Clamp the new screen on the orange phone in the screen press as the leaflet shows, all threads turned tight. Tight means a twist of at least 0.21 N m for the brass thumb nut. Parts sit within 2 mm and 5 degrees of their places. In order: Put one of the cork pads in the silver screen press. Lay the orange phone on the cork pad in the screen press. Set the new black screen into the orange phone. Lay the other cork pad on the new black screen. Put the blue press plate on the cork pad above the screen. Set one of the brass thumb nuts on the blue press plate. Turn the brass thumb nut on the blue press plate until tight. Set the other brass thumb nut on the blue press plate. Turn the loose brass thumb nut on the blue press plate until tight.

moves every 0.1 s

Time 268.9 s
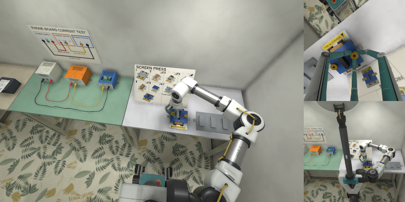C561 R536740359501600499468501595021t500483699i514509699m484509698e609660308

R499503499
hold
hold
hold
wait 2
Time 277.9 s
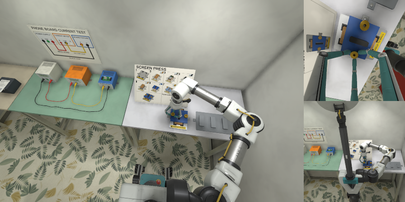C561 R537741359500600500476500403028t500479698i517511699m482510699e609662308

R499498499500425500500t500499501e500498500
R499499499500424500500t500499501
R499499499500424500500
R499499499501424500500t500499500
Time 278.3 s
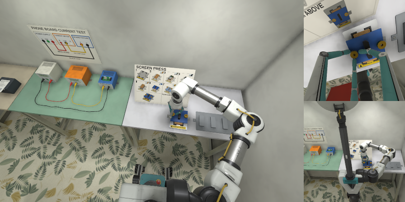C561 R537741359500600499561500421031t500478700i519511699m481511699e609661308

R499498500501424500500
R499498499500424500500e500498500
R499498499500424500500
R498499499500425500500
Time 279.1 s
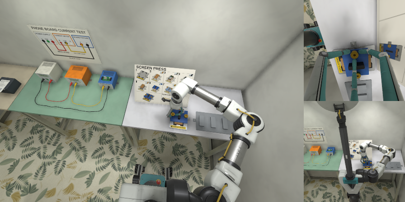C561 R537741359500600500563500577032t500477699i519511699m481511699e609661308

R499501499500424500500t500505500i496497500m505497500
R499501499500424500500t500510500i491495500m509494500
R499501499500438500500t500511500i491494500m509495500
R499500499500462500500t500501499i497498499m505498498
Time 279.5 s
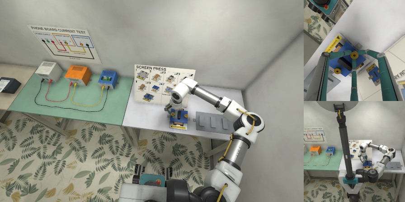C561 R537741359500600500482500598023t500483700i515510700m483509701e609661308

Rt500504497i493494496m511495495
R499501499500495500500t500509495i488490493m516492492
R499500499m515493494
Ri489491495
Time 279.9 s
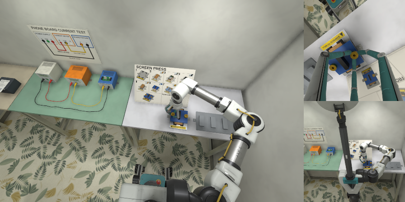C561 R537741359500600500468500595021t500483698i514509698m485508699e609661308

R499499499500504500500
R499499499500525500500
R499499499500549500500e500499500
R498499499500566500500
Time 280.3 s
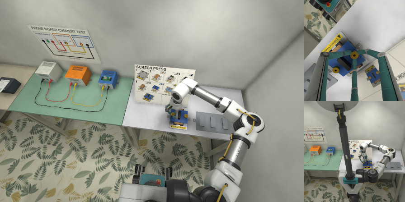C561 R537741359500600500492500600022t500483698i516508698m486510699e609661308

R498499499500573500500i487493495m512491495
R498499499500575500500
R498499499500576500500
R498499499500576500500m512490496e500500500
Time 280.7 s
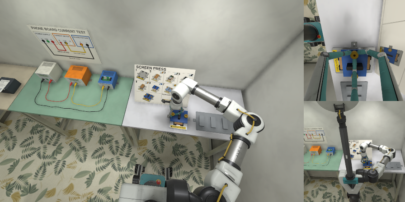C561 R537741359500600500571500570021t500483698i515508698m486509699e609661308

R498499499500576500500
R498499499500576500500
R499499499500576500500
R499499499500576500500
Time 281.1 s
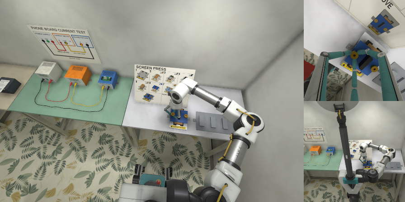C561 R536741359500600500599500488022t500483698i515509698m485509699e609661308

R499499499500576499500
R499499500500576499500t500508498m511490495e500500500
R499499500500576500500
R499499500500576500500
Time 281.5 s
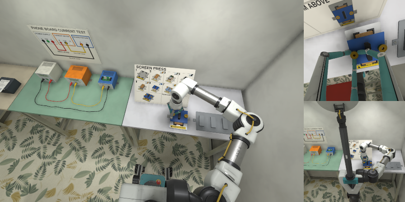C561 R537741359500600500552500415022t500483698i515508698m485509699e609662308

R499499499500575500500
R499499500500575500500
R499499500500576499500e501500499
R499499499500576499500
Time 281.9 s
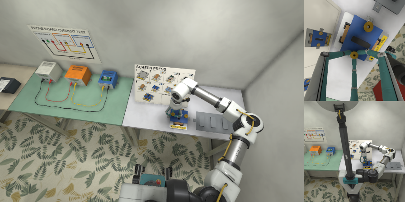C561 R536741359500600500466500406022t500482698i515508698m485508699e609663308

R499499499500576500500
R499499499500576500500
R500499499500572500500t500507498i491495497m508492496
R500498499500551500500t500502499i497498499m503497499e501499499
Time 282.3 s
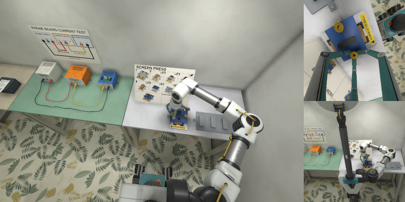C561 R536742359500600500406500467022t500482698i515508698m485508699e609663308

R499498499500523500500t500499500i501500500m500501500
R499498499500485500500t500499500i501501500m499501500
R499498499500454500500t500498500i501501500
R499497499500434500500t500499500
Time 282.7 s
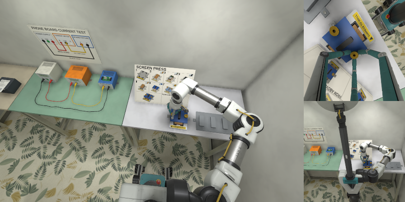C561 R537742359499600500406499467026t500480698i517510699m483509699e609663308

R499497499500427500500
R499497499500425500500
R499497499500424500500t500501500e499497501
R499497499501424500500
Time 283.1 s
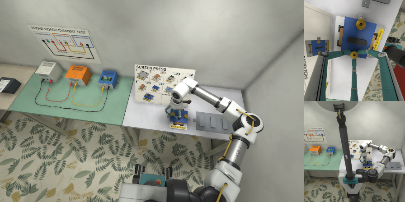C561 R537741359500600499465499406027t500480698i517510698m483509699e609662308

R499498499501424500500m499501500
R499499499501424500500
R499499499500424500500
R499499499500424500500
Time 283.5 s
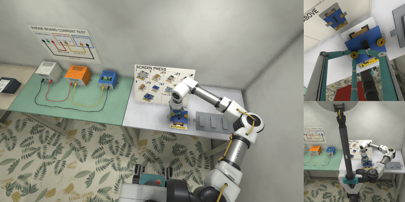C561 R537741359500600500552500415027t500480698i517510698m482510699e609662308

R498499499500424500500m499500500e500497500
R498499499500425500500
R499498499500425500500t500499500i501501500m499501500
R499498499500424500500
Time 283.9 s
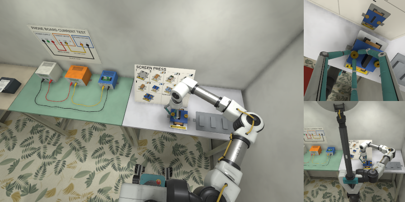C561 R537741359500600500599500487028t500480698i518510698m481510699e609661308

R499499499501424500500
R499500499501424500500t500498501i501501501
R499500499500424500500
R499500499500424500500e500499500
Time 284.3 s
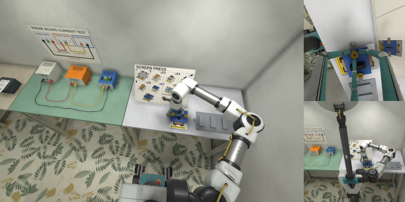C561 R537741359500600500572500570031t500478699i519511699m481511699e609662308

R499501499500424500500t500502500i498499500m502499500
R499501499500425500500t500508500i493496500m507496500
R499501499500429500500t500503500i498499500m502499500
R499500499500449500500t500504498i494496498m505497498
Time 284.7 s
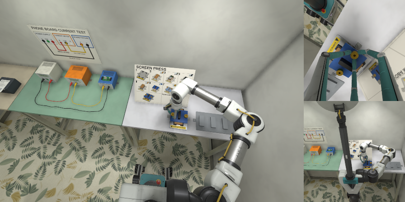C561 R537741359500600500491500600024t500482700i516510700m483509700e609661308

Rt500507497i490493496m512495496
Rm512495496
R499499499i492493497m511496497
hold
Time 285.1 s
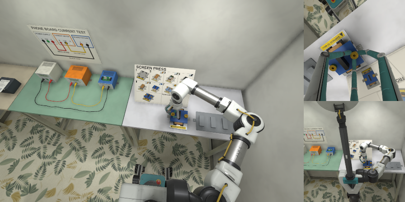C561 R537742359500600500468500595022t500483698i514510699m484509699e609662308

hold
R499499499500525500500i492493497
R499499499500550500500e500499500
R499499499500568500500
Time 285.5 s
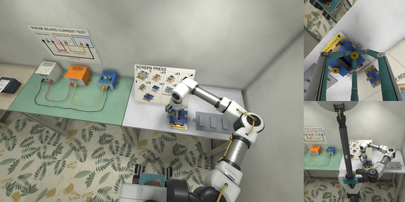C561 R537742359500600500492500600022t500483698i516508699m485510699e609662308

R498499499500573500500
R498499499500575500500
R498499499500576500500i490495497m508494497
R498499499500576500500i489495496m509493496e500500500
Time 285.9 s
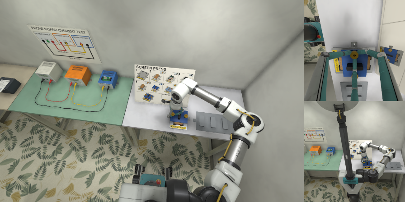C561 R537742359500600500571500570022t500483698i516508699m485510699e609662308

R498499499500576500500t500508498i487494496m510492496
R499499499500576500500t500509497i486493495m512491495
R499499499500576500500t500506499i490495497m508493497
R499499499500576500500t500505499
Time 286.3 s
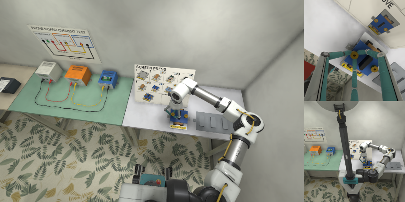C561 R536742359500600500599500488022t500483698i515509699m485509699e609662308

R499499499500576500500
R499499499500575500500t500506498e500500500
R499499499500575499500
R499499500500576499500
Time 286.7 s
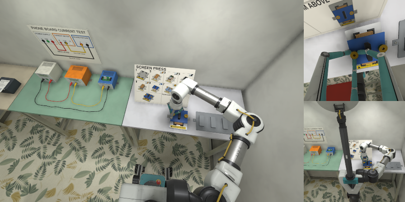C561 R536742359500600500553500415022t500482699i515509699m485509699e609662308

R499499500500576500500
R499499499500576500500
R499499499500576500500e501501499
R499499499500576500500
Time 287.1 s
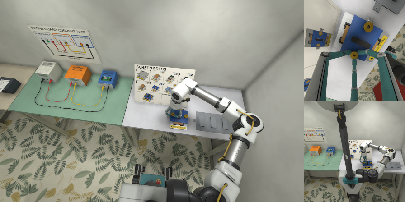C561 R536742359500600500466500406022t500482699i515509699m485509699e609663308

R499499499500576500500
R499499499500576500500
R499499499500572500500t500505499i493496498m506496498
R499498499500551500500t500502499i498499499m502499499
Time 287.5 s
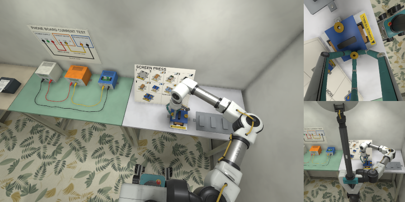C561 R537742359500600500406500467022t500482699i515509699m485509699e609663308

R499498499500523500500t500499500i501500500m499500500
R499498499500485500500t500499500i501501500m499501500e501497499
R499498499500454500500t500498500i502501500m499501500
R499497499500434500500m499501500
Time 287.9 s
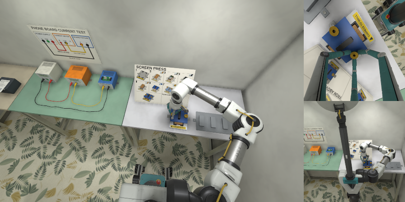C561 R537742359500600500406500467026t500481699i517510699m483510699e609663308

R499497499500427500500
R499497499500425500500
R499497499500424500500i501501500
R499497499500424500500t500499500m499500500e502497499
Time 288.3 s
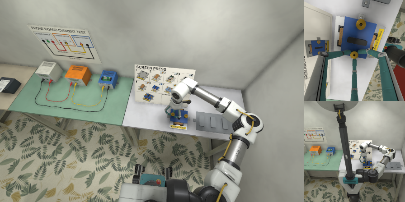C561 R537741359500600499465499406028t500480699i518510699m482511699e609663308

R499498499500424500500i501501500
R498499499500424500500t500499500
R498499499500424500500t500499501
R499499499501424500500t500499501m499500501
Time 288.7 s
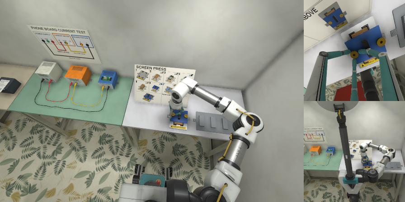C561 R537741359500600499552499415030t500478699i519511699m481511699e609662308

R499499499501424500500i501500500e502498498
R499499499500424500500
R499498499500425500500
R499498499500425500500
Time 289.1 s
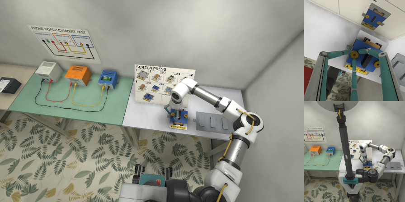C561 R537741359500600500599500487032t500478700i520511699m480511700e609662308

R499499499500424500500
R499500499500424500500
R499500499500424500500e500499500
R499501500500424500500
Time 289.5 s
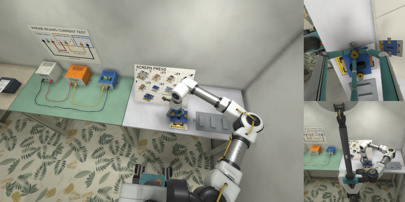C561 R537741359500600500572500570032t500478700i520511699m480511700e609662308

R499501499500424500500t500503500i498499500m503498500
R499501499500425500500t500509500i493496500m508496500
R499501499500429500500t500503500i498499500m502499499
R499500499500449500500t500505498i494497498m507496497
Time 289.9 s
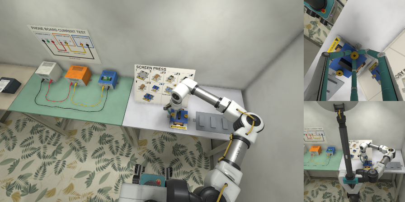C561 R537742359500600500491500600024t500482700i516509700m483508700e609662308

Rt500508497i490494496m514495495
Rt500507497m514496496
Ri491494497
Rt500507498i490493497
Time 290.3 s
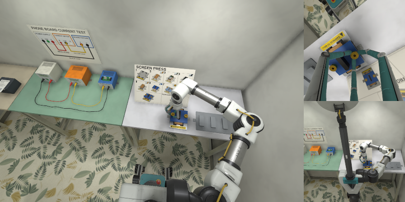C561 R537742359500600500468500595022t500483698i516509699m484507699e609662308

Rt500506499i491494497m513497497
R498498499500513500500t500507498i490493496m514497496
R498499499500537500500t500508498i489492496m515496496e500498500
R498499499500558500500t500509497i487492495m517495495
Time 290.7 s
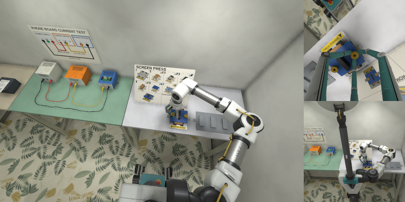C561 R537742359500600500483500599022t500483699i516508699m485509699e609662308

R498499499500571500500t500510497i485493495m516493495
R498499499500575500500
R498499500500576500500i484494495
R498499500500576500500m514492495
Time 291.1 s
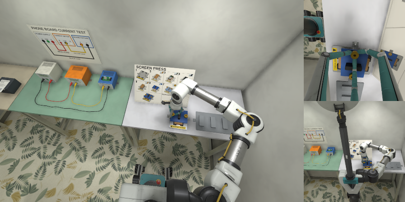C561 R536742359500600500563500578021t500484699i517507699m486509699e609662308

R498499500500577500500e500500500
R499499500500577500500
R499499500500576499500
R499499500500576499500
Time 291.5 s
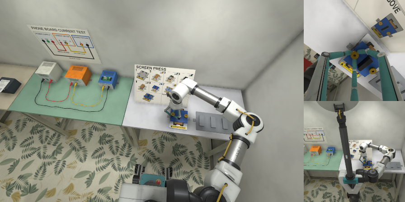C561 R536742359500600500600500499021t500484699i516508699m485508699e609662308

R499499500500576499500t500506498i488497496m510496496
R499499500500576500500
R500499499501576500500e501500499
R500499499500576500500t500505498
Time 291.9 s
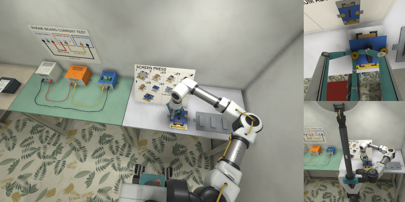C561 R536742359500600500561500421022t500484699i516509699m485509699e609663308

R500499499500576500500
R500499499500576500500
R500499498500576499500
R499499498500576499500e500500500
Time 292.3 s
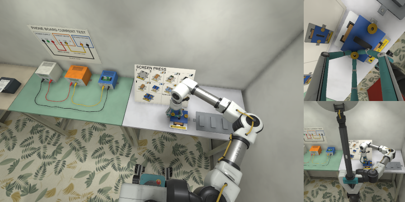C561 R537742359500600500476500403022t500483698i516508699m485509699e609663308

R499499498500576500500t500507498m512495496
R499498498500576500500t500508498i487496496m513494496
R499498498500575500500t500507499i488497497m511495497
R499498498500562500500t500503499i494499498m506498498
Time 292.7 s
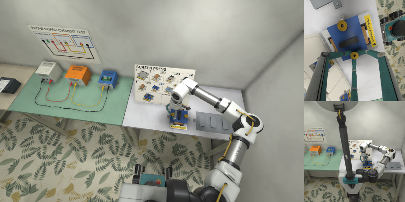C561 R537742359500600500409500458022t500483699i516509698m484508699e609664308

R498497498500538500500t500499500i500499500m501500500
R498497499500504500500i501500500m500501500
R498497499500468500500t500498500i502501500m499501500
R499498499500442500500e500497500
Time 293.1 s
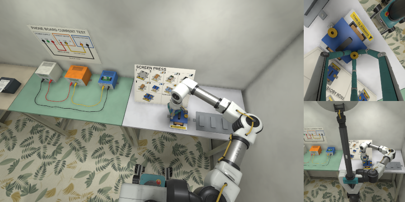C561 R537742359500600500403500475026t500481699i517509699m483509700e609664308

R499497499500429500500
R499497499500426500500
R499497500500425500500
R499497499500424500500
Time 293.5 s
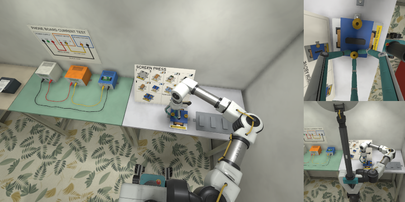C561 R537741359500600500455500411027t500480699i518510699m483510699e609663308

R499497499500424500500
R498498499500424500500t500499500i501501500m498501500e502497499
R498499499500424500500t500499500
R499499499501424500500
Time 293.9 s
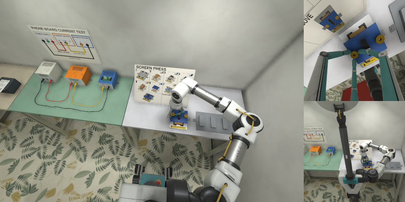C561 R537741359500600499542500409029t500479699i519510699m481510699e609662308

R499499499500424500500t500499500
R499498499500425500500t500499501i500501501
R499498499500425500500t500499501
R499499499500424500500e501497499
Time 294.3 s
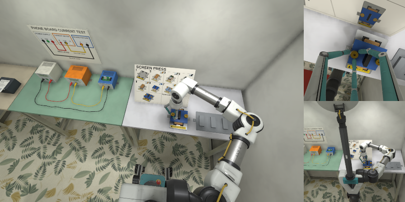C561 R537741359500600500597500476031t500478700i519511700m481511699e609662308

R499499499500424500500t500499500
R499499499500424500500
R499500499500424500500
R499500499500424500500
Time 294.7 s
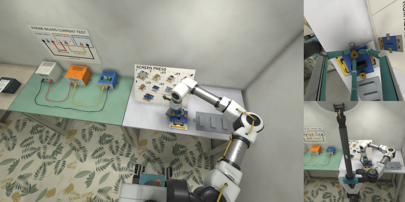C561 R537741359500600500579500561032t500477700i519511700m481511699e609662308

R499500499500425500500
R499500499500425500500t500506500i495497500m505498500
R499501499500424500500t500511500i490494500m509495500e501499499
R499501499500437500500t500504499i495497499m504498499
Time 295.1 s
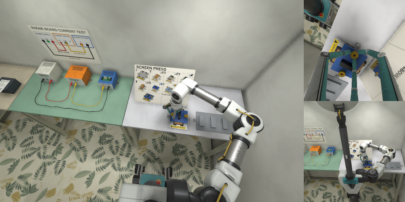C561 R537742359500600500502500600024t500482700i516509700m484509700e609662308

R499500500500461500500t500506497i491494496m509495496
Rt500511495i486490493m516493493
Rt500507498i491493496m512497497
R499499499t500507498m511499497
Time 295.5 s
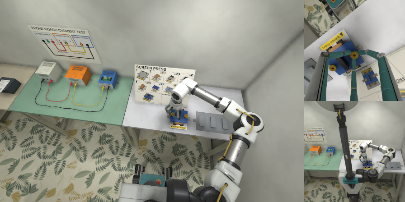C561 R537742359500600500468500595021t500482699i514509699m484507698e609662308

hold
R499499499500504500500i491493496
R499499499500524500500
R498499499500547500500
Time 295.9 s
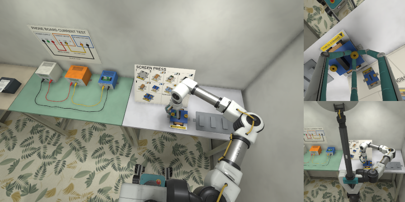C561 R537742359500600500476500597022t500482699i515509699m485508699e609662308

R498499499500564500500
R498499499500570500500
R498499499500572500500t500508498i487494496m510494497e500500500
R498499500500572500500t500510497i485493495m512493496
